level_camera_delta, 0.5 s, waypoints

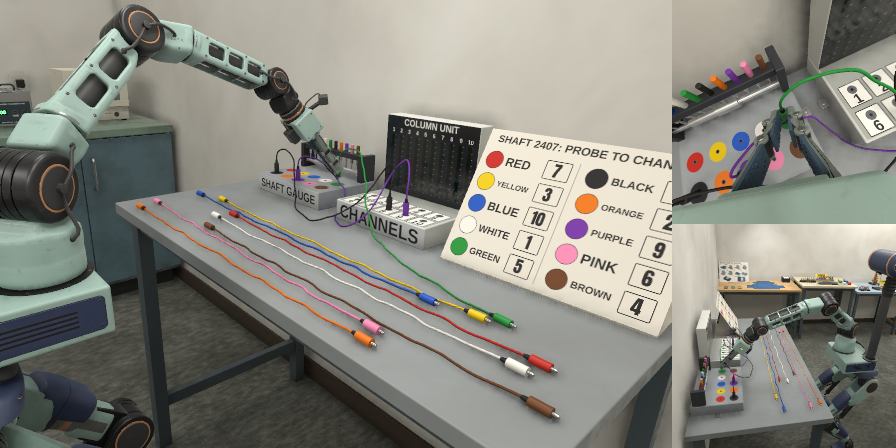R 2 298 1348, 56 77 31, 50 -1 -87, 13. Base. Camera 402, 1 33 95, 100 -3 0

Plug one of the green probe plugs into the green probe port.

R498506498500500500487 B500500500
